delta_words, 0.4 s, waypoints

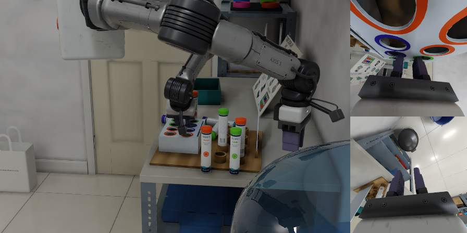R 282 459 1083, 1 100 0, -48 0 -87, 26. L 26 585 1587, 10 81 58, -98 -1 18, 24. Base. Camera 1528, 0 34 94, 100 0 0

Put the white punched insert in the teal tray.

R right 0 tipaway 0 L right 1 up 69 ccw 1 tipright 1 close 4 B500500500
